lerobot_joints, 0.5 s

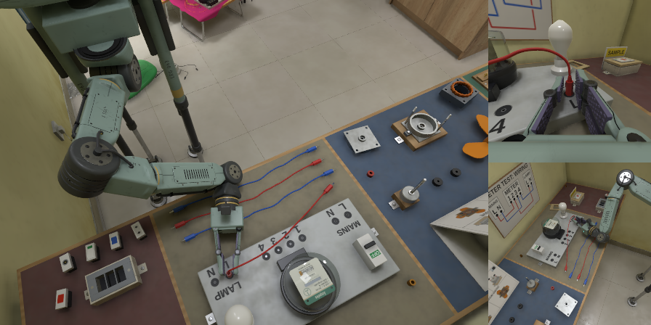R joints 15 107 -129 120 -162 107 135, 790 135 58, 96 -28 -8, -28 -96 2, 21. Torso joints 618. Base. Camera 958 147 836, -49 13 -86, 33 94 -4
{"j1.pos": 14.9, "j2.pos": 106.7, "j3.pos": -129.1, "j4.pos": 120.4, "j5.pos": -162.0, "j6.pos": 107.2, "j7.pos": 135.0, "grip.pos": 17, "t1.pos": 618.3, "forward.pos": 0.0, "left.pos": 0.0, "turn_left.pos": 0.0}

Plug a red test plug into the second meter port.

{"j1.pos": 15.0, "j2.pos": 107.1, "j3.pos": -123.5, "j4.pos": 124.4, "j5.pos": -155.4, "j6.pos": 110.3, "j7.pos": 135.1, "grip.pos": 17, "t1.pos": 618.9, "forward.pos": 0.1, "left.pos": 0.1, "turn_left.pos": 0.0}
